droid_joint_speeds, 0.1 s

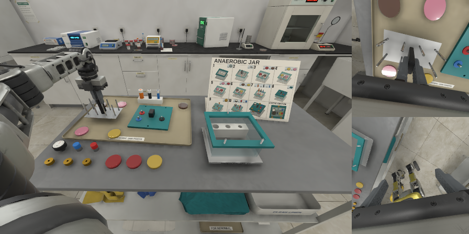R joints 140 57 -100 108 -53 111 -107, 330 -249 360, 0 0 -100, -29 -96 0, 110. L joints 84 72 -80 46 -95 92 0, 410 646 108, 0 1 -100, 44 -90 -1, 12. Torso joints 415. Base. Camera 115 44 450, 68 39 -62, 50 -86 0

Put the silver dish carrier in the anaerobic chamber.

[0.00, 0.00, 0.00, 0.00, 0.00, 0.00, 0.00, 0.00, 0.08, 0.20, 0.12, 1.19, 0.02, 0.22, 1.01, 1.00, 0.001, 0.000, 0.000, 0.00]
